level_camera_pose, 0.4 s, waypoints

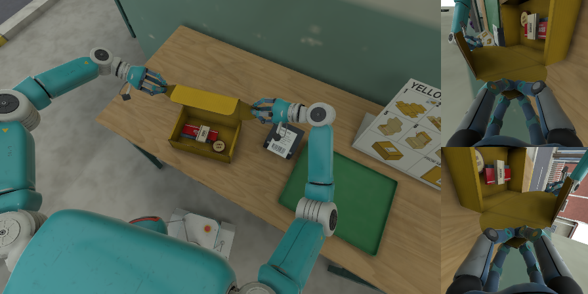R 96 635 397, -81 45 38, -7 -71 71, 2, tips 0 -7 122, 7 0 123, 0 9 123, -8 0 123. L -232 636 501, 87 47 -17, -48 70 -53, 2, tips 0 8 123, 8 0 123, 0 -8 123, -7 0 123. Base. Camera 1632, -3 92 38, 100 4 0
R524659349419545538493429571002t500500500i500500500m500500500r500500500 L442659375587547483452570447002t500500500i500500500m500500500r500500500 B500500500

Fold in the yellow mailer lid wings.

R521659344432542560516429568000t500513492i482500487m500481487r519500488 L442660370589544509472571435000t500488493i482500488m500519488r521500486 B500500499
